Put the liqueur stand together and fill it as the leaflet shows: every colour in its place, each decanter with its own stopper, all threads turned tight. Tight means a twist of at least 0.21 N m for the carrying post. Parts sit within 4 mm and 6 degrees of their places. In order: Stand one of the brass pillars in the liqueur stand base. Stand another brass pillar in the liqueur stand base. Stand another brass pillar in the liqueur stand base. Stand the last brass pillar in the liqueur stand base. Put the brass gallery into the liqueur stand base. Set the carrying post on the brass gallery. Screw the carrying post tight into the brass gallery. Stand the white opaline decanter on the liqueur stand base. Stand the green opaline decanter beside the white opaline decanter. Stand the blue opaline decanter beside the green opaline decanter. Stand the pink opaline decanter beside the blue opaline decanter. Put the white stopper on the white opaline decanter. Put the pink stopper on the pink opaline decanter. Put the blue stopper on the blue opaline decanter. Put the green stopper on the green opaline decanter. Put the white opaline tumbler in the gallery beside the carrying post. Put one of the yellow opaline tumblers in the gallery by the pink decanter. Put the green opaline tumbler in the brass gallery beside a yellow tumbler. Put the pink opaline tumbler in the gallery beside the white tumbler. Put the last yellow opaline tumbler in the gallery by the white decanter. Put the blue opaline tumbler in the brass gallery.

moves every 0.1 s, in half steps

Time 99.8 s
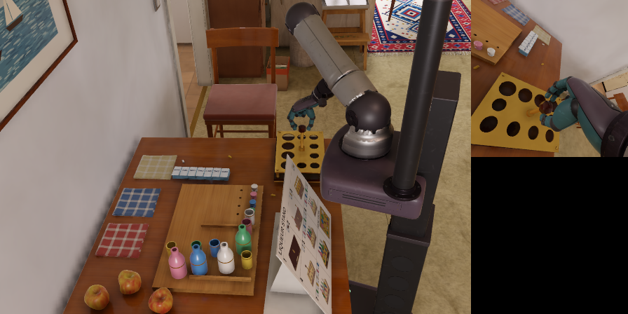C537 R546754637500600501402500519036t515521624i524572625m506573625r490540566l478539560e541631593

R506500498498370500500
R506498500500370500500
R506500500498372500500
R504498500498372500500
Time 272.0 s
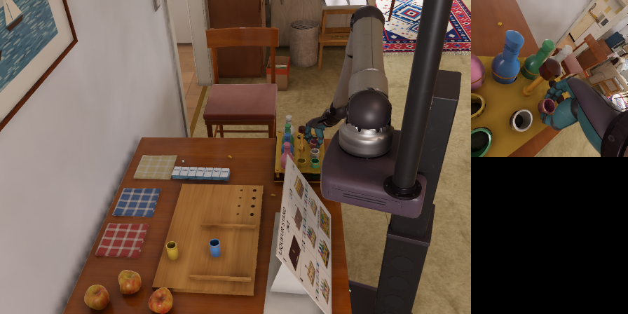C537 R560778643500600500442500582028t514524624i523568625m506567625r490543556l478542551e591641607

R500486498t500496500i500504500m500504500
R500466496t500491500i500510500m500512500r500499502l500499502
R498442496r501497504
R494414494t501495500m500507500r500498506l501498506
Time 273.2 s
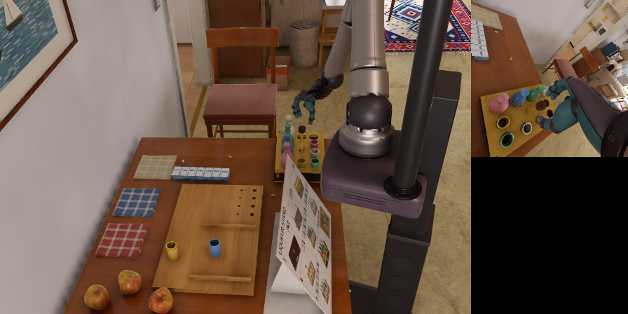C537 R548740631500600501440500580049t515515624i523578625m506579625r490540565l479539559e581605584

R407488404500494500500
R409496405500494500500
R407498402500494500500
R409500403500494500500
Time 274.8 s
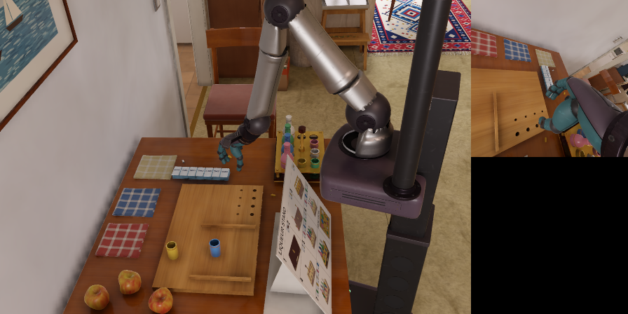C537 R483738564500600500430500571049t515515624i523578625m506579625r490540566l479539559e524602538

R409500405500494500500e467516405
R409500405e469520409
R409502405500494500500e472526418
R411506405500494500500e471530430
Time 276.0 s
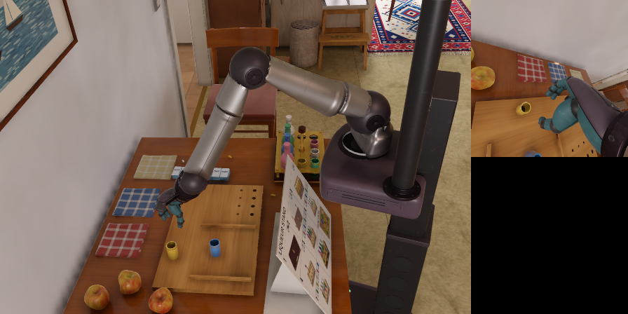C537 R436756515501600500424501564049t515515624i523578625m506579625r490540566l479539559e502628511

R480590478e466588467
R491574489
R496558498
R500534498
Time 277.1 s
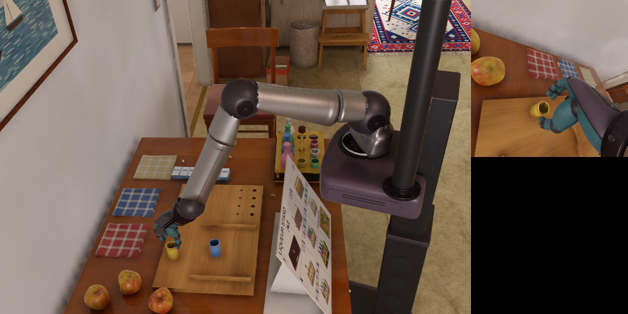C537 R433772512500600500423500564049t515515624i523578625m506579625r490540566l479539559e497643506

hold
hold
R502498502
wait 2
R502518500t500511500i500490500m500489500
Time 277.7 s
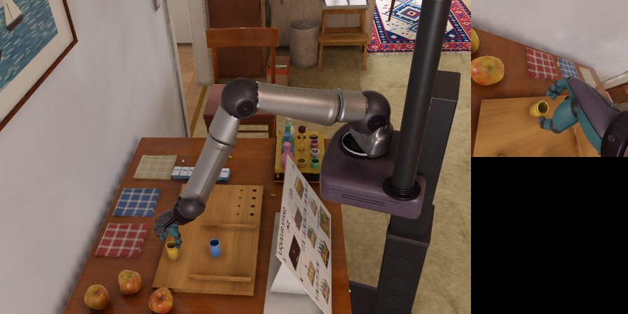C537 R433772513500600500423500564049t515515624i523578625m506579625r490540566l479539559e497643506

R502536500t500512500i500489500m500488500
R502542500t500511500i500489500m500489500
R502530502t500502500i501500500m500499499
Rt501506499i500499500m500499499r500500498l500501498
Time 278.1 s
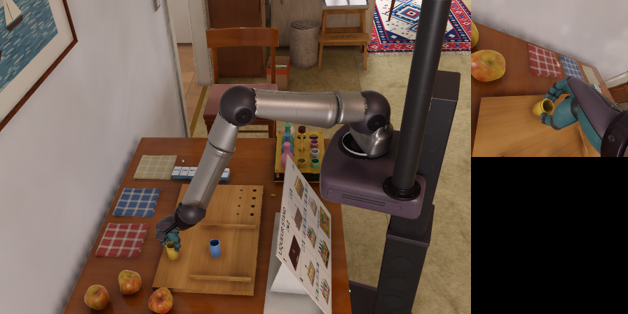C537 R433778512500600500423500564029t515524624i524568625m506568625r490540566l479539559e496648505

R504506502t501510497i500498499m500498498r500500497l501500497
R502502500t501509498i499496499m500497499l501500497
Rt501509498i499494499m500495499r500500497l501501497
Rr500500497l501500498
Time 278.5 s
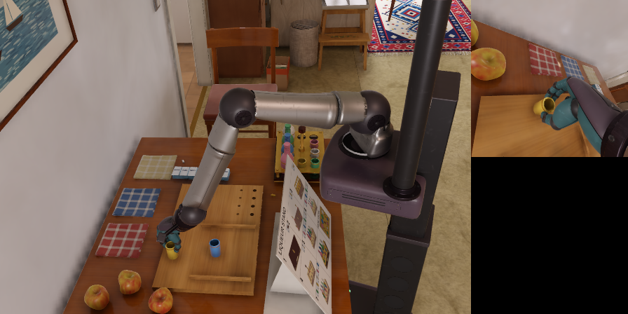C537 R433779513500600500423500564027t515527624i524569625m506568624r490540563l479539556e496649505

Rl500500498
Rr500500497l500500498
R502496500
R504474502r500501497l500501498
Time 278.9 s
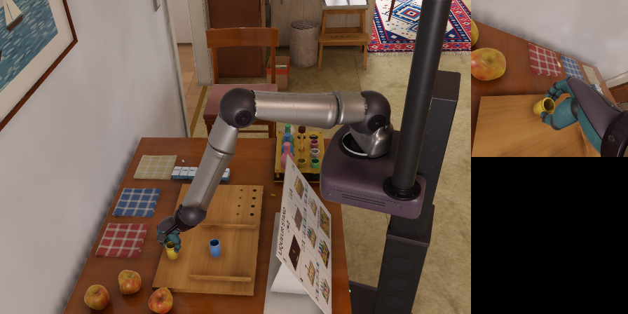C537 R433779512500600500423500564027t515526624i523569625m506567625r490540559l479540553e496649505

R506446504
R509412511e521424514
R515390517500502500500t500509498r500501499l500501499e530404520
R526380532500504500500e538396527
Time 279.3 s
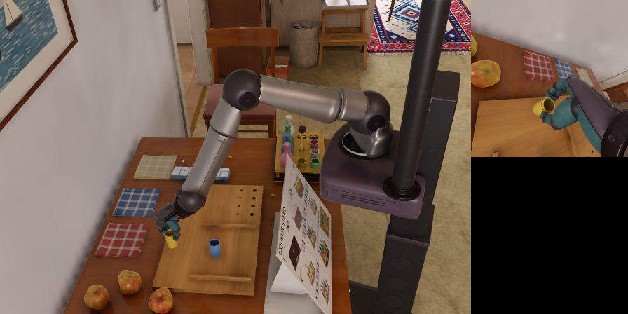C537 R434767514500600500423500564027t515526624i523569625m506567625r490541557l478541552e499638507

R537382545500506500500e545394534
R551394564500508498500r500501499l500501499e549400536
R562408577500510498500e551410538
R573426588500512498500
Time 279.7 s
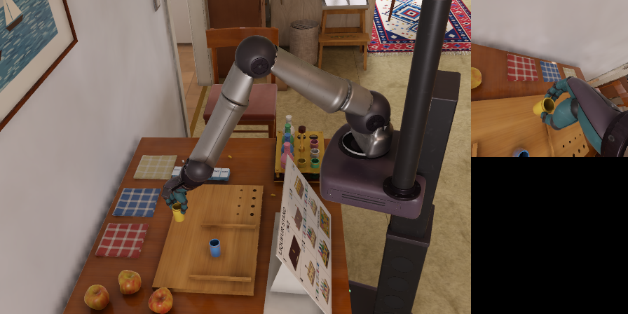C537 R441748524500600500426500567027t515526624i523569625m506567625r490542556l478542551e507619513

R579442596500514500500
R582458601500514500500
R584470605500514500500
R586482605500514500500
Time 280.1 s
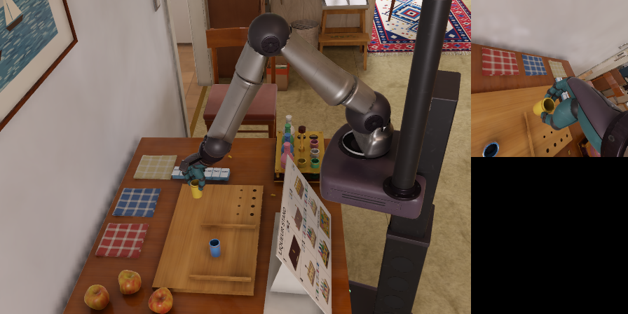C537 R457739543500600500433500574027t515526624i523569625m506567625r490542556l478542551e515609518

R588490607500516500500
R588496609500516500500
R588496609500514498500
R588498607500514498500
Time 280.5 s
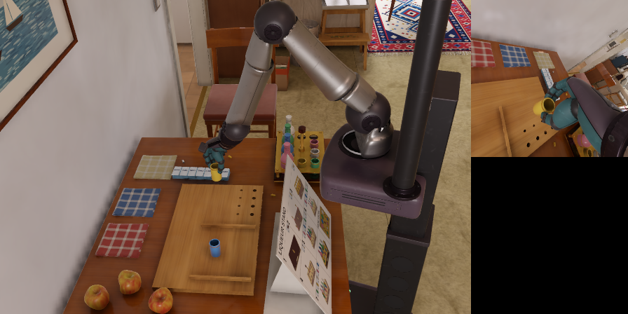C537 R471738562500600500440500580027t515526624i523569625m506567625r490542556l478542551e519605526

R588498607500514500500
R588500607500516500500
R586500607500516500500
R586498607500516500500
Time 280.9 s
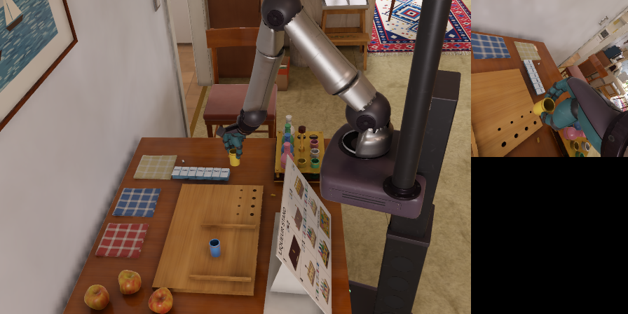C537 R486738581500600500447500585027t515526624i523569625m506567625r490542556l478542551e523603540

R586498607500514500500
R588498607500514500500
R588500607500514500500
R588500607500514500500
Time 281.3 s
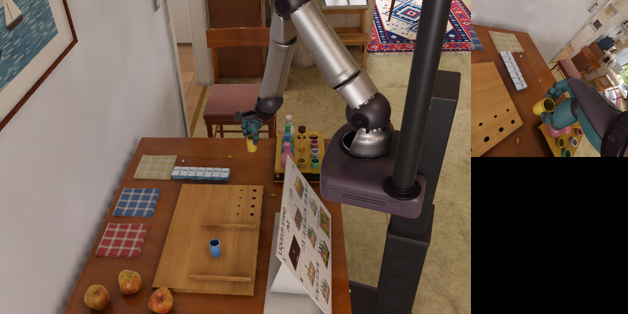C537 R499738597500600500454500589027t515526624i523569625m506567625r490542556l478542551e531602555

R586498607500514500500
R586498605502514500500
R586498605502516500500
R588500605502516500500
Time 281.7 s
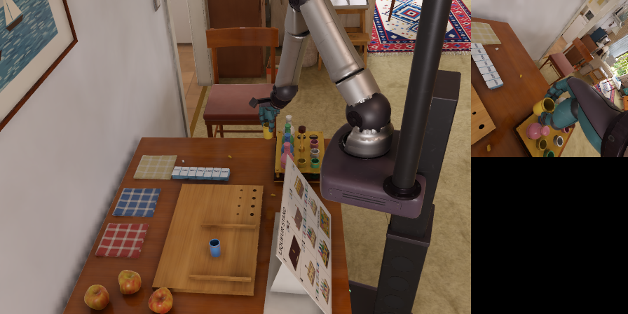C537 R516738618500600500463500593027t515526624i523569625m506567625r490542556l478542551e541603568

R586498607500516500500
R586498607500514500500
R586498605500514500500
R586502605500514500500
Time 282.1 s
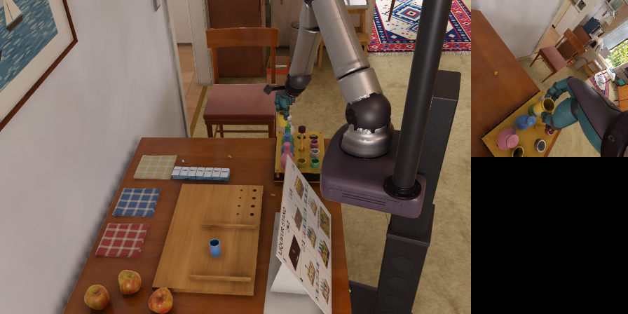C537 R531738637501600500471500596027t515526624i523569625m506567625r490542556l478542551e552605578

R586506603502514500500
R581528597502514500500
R571554586502512500500
R557586569500510500500
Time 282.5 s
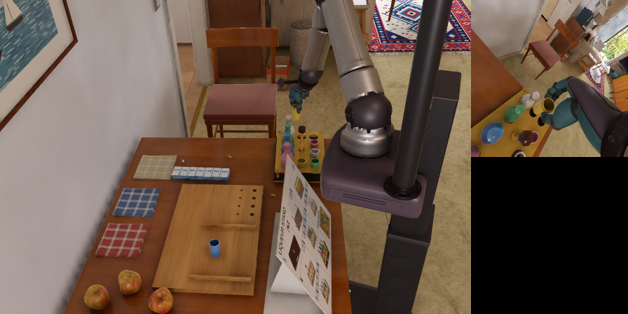C537 R544744654501600500479500598027t515526624i523569625m506567625r490542556l478542551e562612589

R542604549500508500500
R526606528
R513598513e516586553
R506580504e513570539
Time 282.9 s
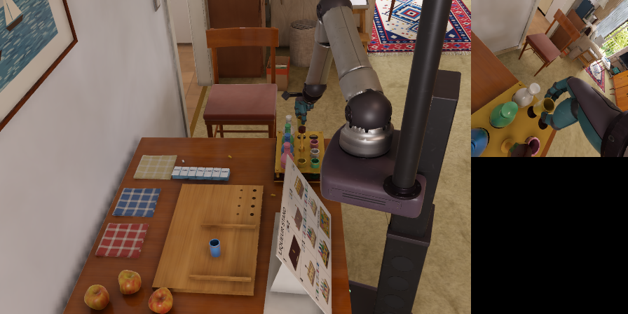C537 R548763660501600499482501598027t515526624i523569625m506567625r490542556l478542551e565627600

R502560500e508556529
R502534498e501532514
R500514496e500514506
Re500504502
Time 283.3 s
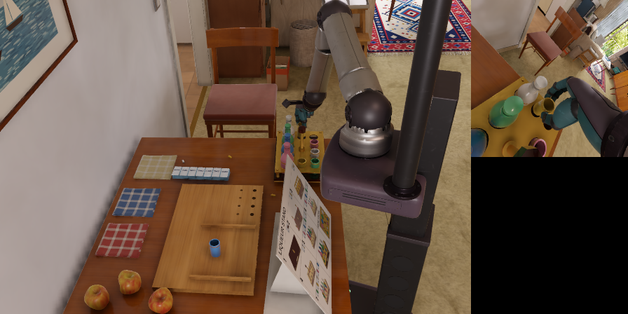C537 R549769660501600500482500598027t515526624i523569625m506567625r490542556l478542551e566635604

hold
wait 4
R500498496
R498498494
hold
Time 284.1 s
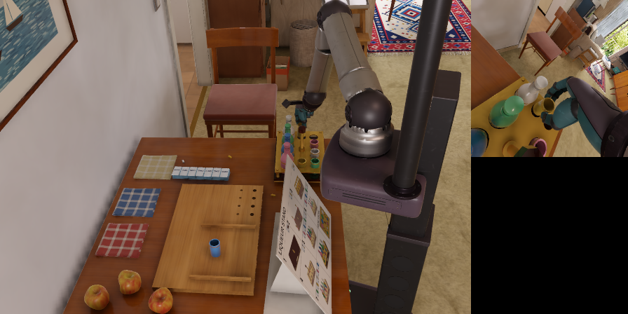C537 R549769660501600500482500598027t515526624i523569625m506567625r490542556l478542551e566635604

hold
hold
Rt501508499i500495499r499501500
R502500496
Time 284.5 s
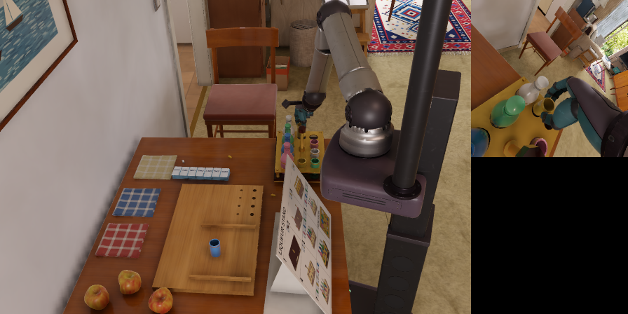C537 R548769660501600500482500598027t515526624i524569625m506567625r490542556l478542551e565635604

R504502494t501509498i500494498m500494498
R504506494
R504508496
R502508498t501511498i499495500
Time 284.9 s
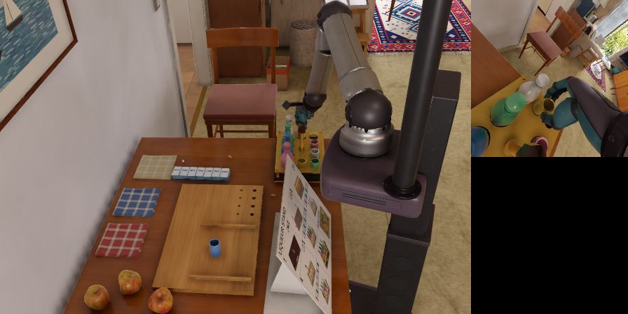C537 R549770659501600500482500598026t515526624i524568624m506566624r490543556l478542551e566635604

R500508498
R500508498
R500510498
R500510498
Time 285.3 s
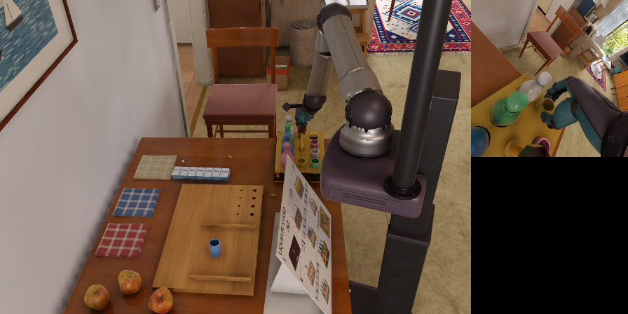C537 R549772659501600500482500598026t515526624i524568626m506566624r490543556l478542551e566637605

R500512498
R500510496t501509498m500496499
R502510496
R502510498
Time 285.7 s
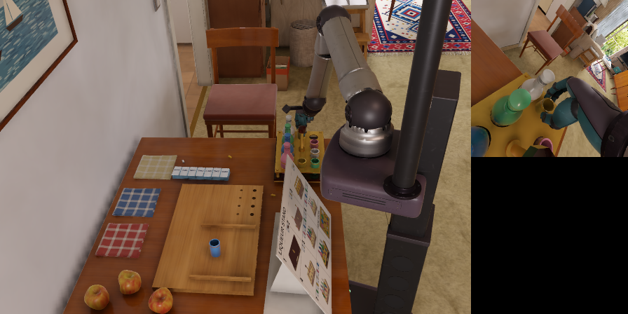C537 R549774659501600500482500598026t515526624i524568626m506566625r490543556l478542551e566639606

R502510498t501508498
R500510498i499495499
R500510496
R500512496t501509498
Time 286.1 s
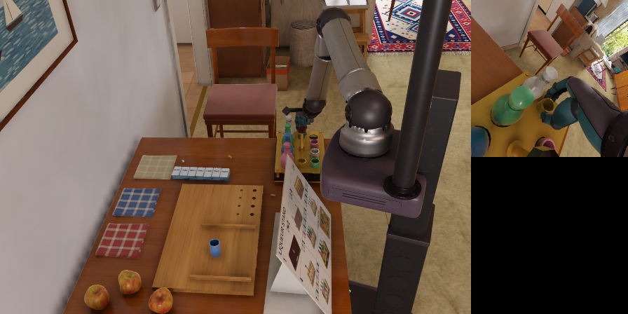C537 R549776659501600500482500598027t515526624i524568626m506566625r490543556l478542551e566641607

R502512498t501510498
R502510498i500495498
R502510496
R500506496
